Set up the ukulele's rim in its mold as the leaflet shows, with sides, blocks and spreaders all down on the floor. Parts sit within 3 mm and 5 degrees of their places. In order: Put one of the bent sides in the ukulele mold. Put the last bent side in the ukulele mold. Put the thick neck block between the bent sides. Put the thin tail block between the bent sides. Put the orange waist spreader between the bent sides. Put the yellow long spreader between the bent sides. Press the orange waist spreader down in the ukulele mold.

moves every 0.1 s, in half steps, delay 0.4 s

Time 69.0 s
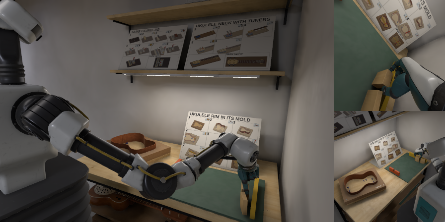C513 R579617426518598493534500594029t515516624i515577625m506543567r490540559l479540554e491579375

R496418499m500501499r499501499l500501499
R491408504500502500500
R478406521500510500500
R459420543500520500500
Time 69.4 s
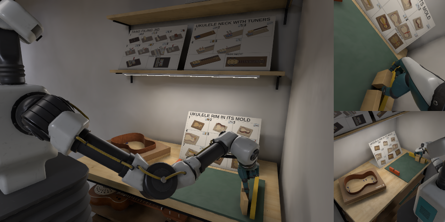C513 R579614426518598493534500594029t515516624i515577625m506544564r490541557l478541552e491578375

R442448567500532500500
R430476581500538500500
R426492588500540500500
R427496586500540500500
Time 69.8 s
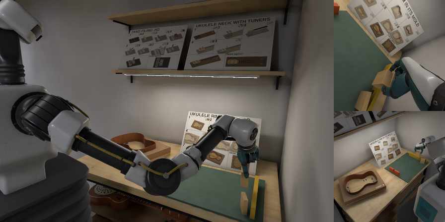C513 R577598428517598493538500593030t515516624i515577625m506545563r490542556l478542551e494575375

R427494586500540500500
R425496585500540500500
R425494585500540500500
R425496585500542500500
